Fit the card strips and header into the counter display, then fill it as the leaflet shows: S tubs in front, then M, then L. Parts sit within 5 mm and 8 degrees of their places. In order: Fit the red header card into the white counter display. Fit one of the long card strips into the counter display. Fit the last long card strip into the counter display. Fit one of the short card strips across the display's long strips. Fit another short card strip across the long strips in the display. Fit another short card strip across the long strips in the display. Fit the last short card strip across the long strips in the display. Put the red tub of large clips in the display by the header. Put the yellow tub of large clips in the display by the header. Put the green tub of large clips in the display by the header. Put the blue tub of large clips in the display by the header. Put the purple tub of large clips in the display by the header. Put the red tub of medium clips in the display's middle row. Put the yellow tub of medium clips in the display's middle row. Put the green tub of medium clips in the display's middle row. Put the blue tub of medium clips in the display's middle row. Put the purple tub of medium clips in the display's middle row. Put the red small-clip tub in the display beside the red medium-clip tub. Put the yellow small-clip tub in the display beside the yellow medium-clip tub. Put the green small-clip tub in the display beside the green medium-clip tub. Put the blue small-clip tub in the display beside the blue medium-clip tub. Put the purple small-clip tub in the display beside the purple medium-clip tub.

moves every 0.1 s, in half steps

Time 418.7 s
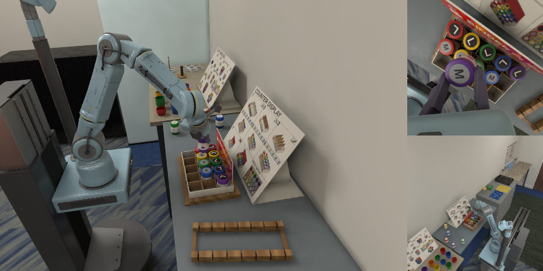C532 R499640458524590535582500443042e424557482

R513522393
R515524393
R514524399500500502500
R512522417
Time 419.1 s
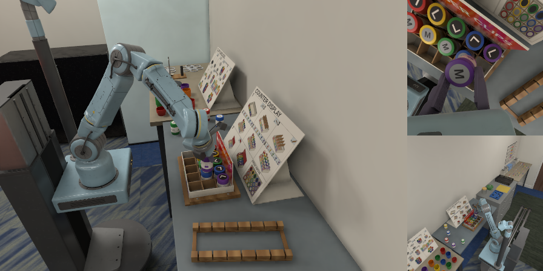C532 R502645438524591535582501443042e436564471

R507520438e534528470
R504510468
hold
hold
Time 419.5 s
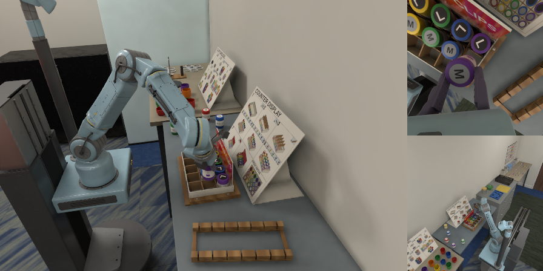C532 R503647430524591535582501442042e441568467

R500500502
hold
hold
R500522500500500498500
R502542500498500498500
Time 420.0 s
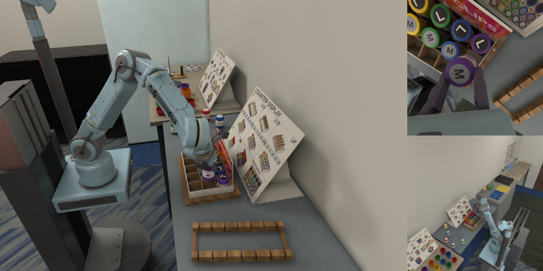C532 R503649430524590535582500442042e441568467

R502548500
R500542502
R500544500
R500544500
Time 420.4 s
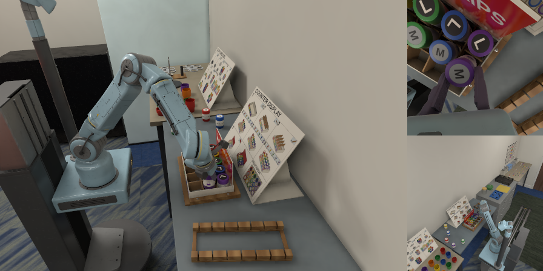C532 R504659430525591534582499442042e445572466

R500538500
R500526498
R500514498
hold
